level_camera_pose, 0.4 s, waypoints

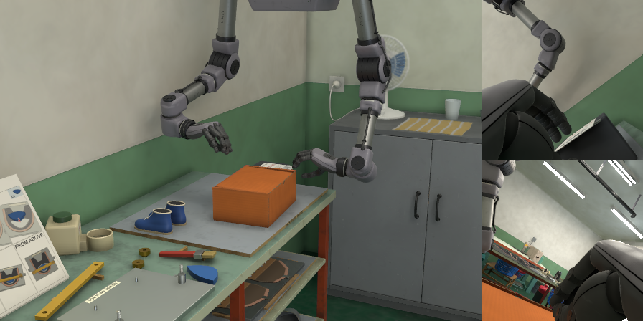R -51 492 1929, 59 70 -40, 52 -71 -47, 0, tips 14 44 122, 21 53 126, 5 51 126, -12 61 121, -29 52 109. L 198 596 2058, -73 58 36, 52 81 -26, 28, tips 15 -25 124, 22 -69 125, 5 -69 126, -13 -69 122, -33 -70 109. Base. Camera 686, 0 26 96, 100 1 0
R487623732559570460552429453000t500500500i500500500m500500500r500500500l500500500 L549649764427558536552581474028t500500500i500500500m500500500r500500500l500500500 B500500500

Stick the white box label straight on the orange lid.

Rt501500500i500499500m500498499 L540649769428559537552581473029t500500501i500501501
